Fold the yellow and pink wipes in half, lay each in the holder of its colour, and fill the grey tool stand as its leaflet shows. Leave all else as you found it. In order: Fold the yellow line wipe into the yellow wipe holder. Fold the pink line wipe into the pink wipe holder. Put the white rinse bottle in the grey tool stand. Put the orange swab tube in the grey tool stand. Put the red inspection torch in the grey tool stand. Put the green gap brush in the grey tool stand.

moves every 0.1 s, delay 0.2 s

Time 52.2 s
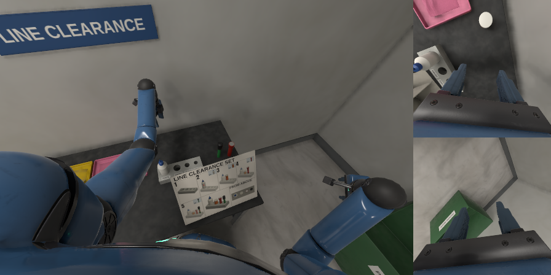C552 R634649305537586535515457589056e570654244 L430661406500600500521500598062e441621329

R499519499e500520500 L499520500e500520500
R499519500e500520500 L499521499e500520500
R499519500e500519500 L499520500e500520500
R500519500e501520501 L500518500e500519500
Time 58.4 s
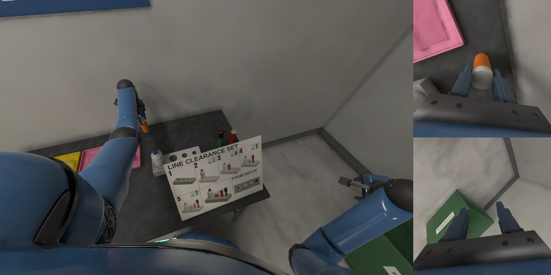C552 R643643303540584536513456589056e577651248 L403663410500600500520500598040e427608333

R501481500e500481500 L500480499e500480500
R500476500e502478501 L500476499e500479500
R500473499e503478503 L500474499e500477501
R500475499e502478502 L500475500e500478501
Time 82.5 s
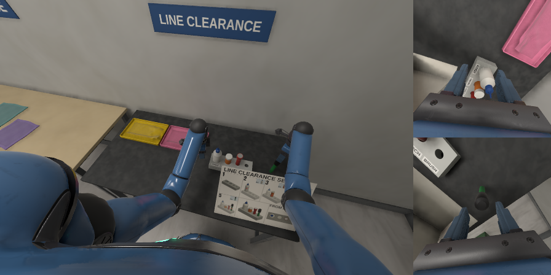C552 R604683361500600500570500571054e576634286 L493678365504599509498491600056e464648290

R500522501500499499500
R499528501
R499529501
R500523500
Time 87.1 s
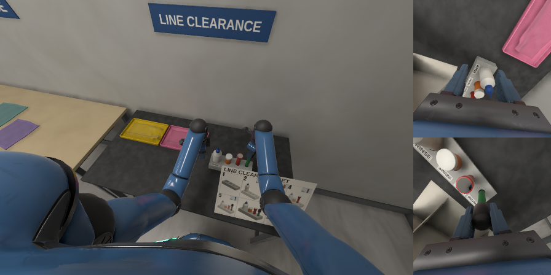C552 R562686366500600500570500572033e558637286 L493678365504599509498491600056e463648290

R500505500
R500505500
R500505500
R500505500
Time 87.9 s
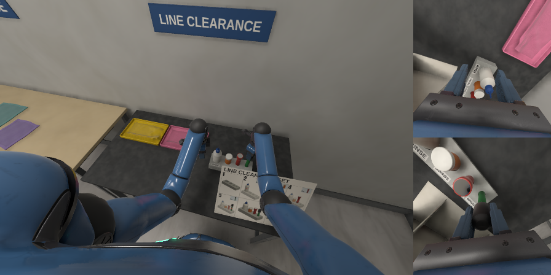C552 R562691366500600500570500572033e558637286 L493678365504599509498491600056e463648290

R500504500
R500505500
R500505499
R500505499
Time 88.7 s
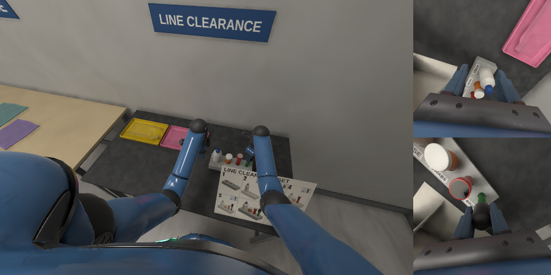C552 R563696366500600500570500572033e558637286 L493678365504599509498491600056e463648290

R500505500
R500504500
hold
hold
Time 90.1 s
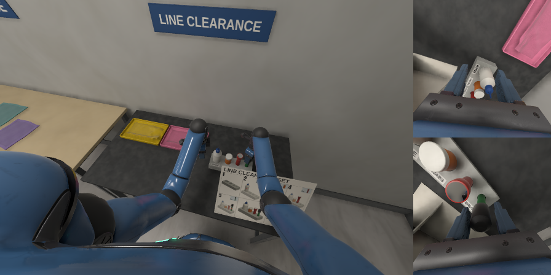C552 R563696366500600500570500572048e558637286 L493678365504599509498491600056e463648290

R500465500
R500459501502500500500
R500456501505500500500
R500461501505500500500
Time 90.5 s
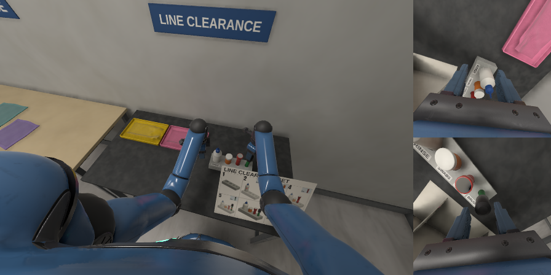C552 R563682366500600502570498572048e558637286 L493678365504599509498491600056e463648290

R500470500504500500500
R500482500
R500493500
hold
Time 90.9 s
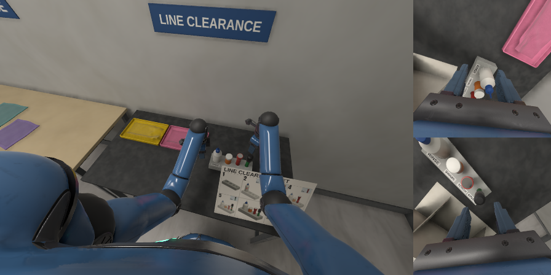C551 R563669366500600508570494571048e558637286 L493678365504599509498491600056e463648290

hold
hold
hold
hold
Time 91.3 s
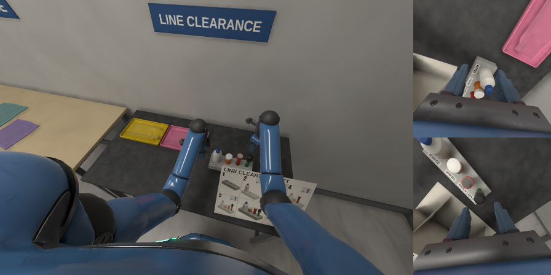C552 R563668366500600508570494571048e558637286 L493678365504599509498491600056e463648290

hold
hold
hold
hold
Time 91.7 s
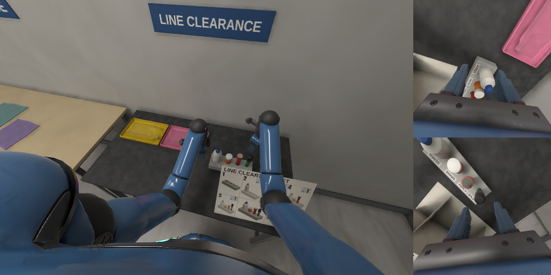C552 R563668366500600508570494571048e558637286 L493678365504599509498491600056e463648290

hold
hold
hold
hold
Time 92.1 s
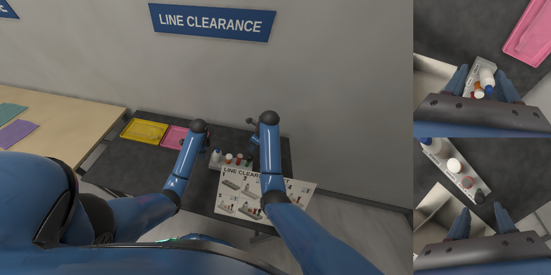C552 R563668366500600508570494571048e558637286 L493678365504599509498491600056e463648290

hold
hold
hold
hold
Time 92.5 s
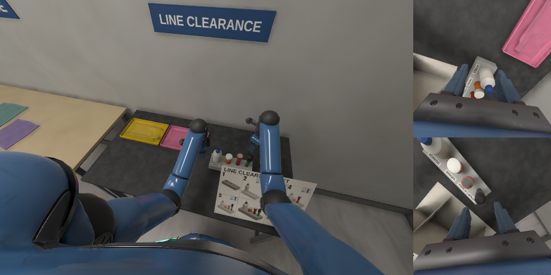C552 R563668366500600508570494571048e558637286 L493678365504599509498491600056e463648290

done
